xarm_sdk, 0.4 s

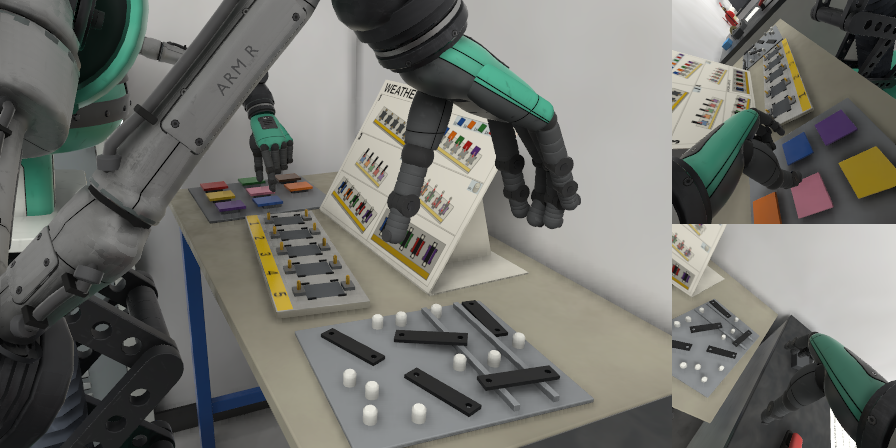R 321 -433 265, 0 0 -100, 100 0 0, 96, tips 15 -12 123, 21 106 124, 4 106 125, -13 107 122, -28 104 102. L 422 383 59, 0 0 -100, -3 100 0, 43, tips 15 -7 125, 15 -86 126, 6 -44 75, -10 -40 66, -21 -39 60. Base. Camera 65 -768 413, 39 85 -35, 91 -41 0
right.set_servo_cartesian([321.0, -433.2, 265.2, -180.0, 0.0, 90.0])
right.set_gripper_position(850)
right.move_thumb(14.9, -12.0, 123.1)
right.move_index(21.1, 105.6, 124.2)
right.move_middle(3.9, 106.3, 125.3)
right.move_ring(-12.5, 106.7, 121.6)
right.move_little(-28.2, 104.4, 102.2)
left.set_servo_cartesian([422.0, 383.0, 59.2, -179.8, -0.1, -178.4])
left.set_gripper_position(377)
left.move_thumb(15.3, -7.2, 124.7)
left.move_index(15.3, -86.0, 125.6)
left.move_middle(6.1, -43.6, 74.7)
left.move_ring(-10.3, -40.3, 65.8)
left.move_little(-21.4, -39.2, 59.5)
base.move(0.0, 0.0, 0.0)

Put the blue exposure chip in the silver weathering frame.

right.set_servo_cartesian([320.8, -433.6, 265.1, -180.0, 0.0, 90.0])
left.set_servo_cartesian([422.3, 383.0, 46.5, -180.0, 0.0, -178.3])
left.set_gripper_position(374)
left.move_thumb(15.4, -7.1, 124.7)
left.move_index(15.5, -85.8, 125.6)
left.move_middle(6.1, -43.6, 74.8)
left.move_ring(-10.4, -40.3, 65.8)
left.move_little(-20.9, -38.9, 59.7)
base.move(0.3, 0.0, 0.0)
